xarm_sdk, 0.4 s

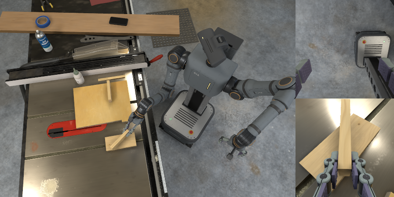R 629 -214 63, 78 -9 -62, -11 -99 0, 18. L 402 338 228, 0 0 -100, 0 -100 0, 106. Camera 885 128 1460, -34 -24 -91, -58 81 0
right.set_servo_cartesian([629.1, -214.0, 62.8, -180.0, -52.0, -6.4])
right.set_gripper_position(144)
left.set_servo_cartesian([401.8, 338.0, 228.1, 180.0, 0.1, 0.0])
left.set_gripper_position(850)

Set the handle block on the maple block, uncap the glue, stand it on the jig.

right.set_servo_cartesian([628.8, -214.1, 51.4, -180.0, -51.9, -6.4])
right.set_gripper_position(402)
left.set_servo_cartesian([401.5, 338.0, 228.3, 180.0, 0.1, 0.0])
